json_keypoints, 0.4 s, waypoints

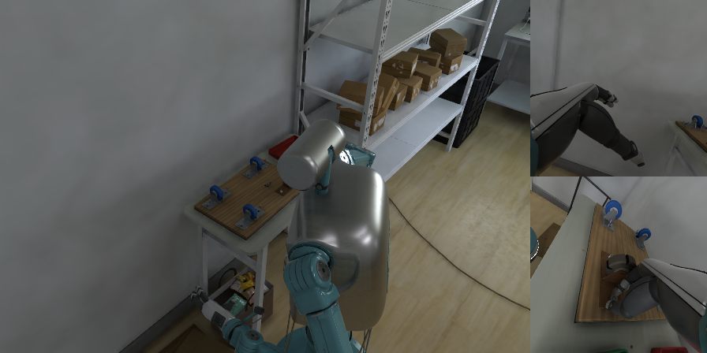R 254 -611 40, 1 0 -100, 82 57 1, 5, tips 17 32 124, 15 61 125, 6 44 74. L 361 183 162, 33 -82 -47, -91 -13 -40, 96, tips 15 12 123, 21 -106 124, 4 -106 125. Base. Camera 12 957 1316, 19 -76 -63, -97 -24 0
{"right": {"points": [252.6, -611.3, 159.9, 243.3, -618.6, 39.8, 264.2, -604.1, 40.0], "thumb": [16.6, 31.8, 124.3], "index": [15.4, 61.0, 125.5], "middle": [6.4, 43.6, 74.4]}, "left": {"points": [322.4, 281.9, 217.9, 308.7, 175.4, 139.0, 414.1, 190.9, 185.0], "thumb": [15.1, 11.9, 123.1], "index": [21.2, -105.6, 124.3], "middle": [4.1, -106.2, 125.3]}, "base": [0.0, 0.0, 0.000]}

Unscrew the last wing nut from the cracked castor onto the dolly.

{"right": {"points": [254.2, -610.8, 158.0, 249.4, -622.4, 38.0, 258.5, -599.1, 38.0], "thumb": [13.9, 32.9, 124.4], "index": [15.5, 61.3, 125.6], "middle": [6.4, 43.6, 74.7]}, "left": {"points": [322.5, 281.8, 218.0, 308.9, 175.3, 139.0, 414.2, 190.8, 185.1]}}
